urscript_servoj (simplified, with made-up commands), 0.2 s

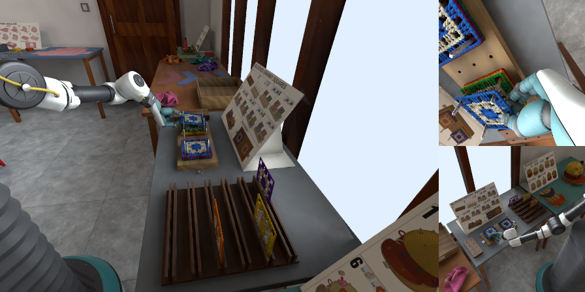R joints 35 -4 39 -36 -47 -123, 641 -295 79, 78 -57 -26, -20 16 -97, 1, tips 15 38 124, 23 54 125, 6 53 125, -10 43 56, -22 42 51. Torso joints 444. Base. Camera -1 -700 445, 78 29 -56, 37 -93 3
servoj([0.6040, -0.0774, 0.6817, -0.6246, -0.8156, -2.1540])
rq_move(252)
set_thumb([0.015, 0.038, 0.124])
set_index([0.023, 0.054, 0.125])
set_middle([0.006, 0.053, 0.125])
set_ring([-0.010, 0.043, 0.056])
set_little([-0.022, 0.042, 0.051])
set_torso([0.444])
set_base([0.000, 0.000, 0.0000])

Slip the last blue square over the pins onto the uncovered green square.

servoj([0.6132, -0.0722, 0.6964, -0.5494, -0.8452, -2.2020])
rq_move(255)
set_thumb([0.015, 0.041, 0.123])
set_index([0.023, 0.053, 0.125])
set_middle([0.006, 0.051, 0.124])
set_ring([-0.011, 0.043, 0.056])
set_base([0.000, 0.000, 0.0001])
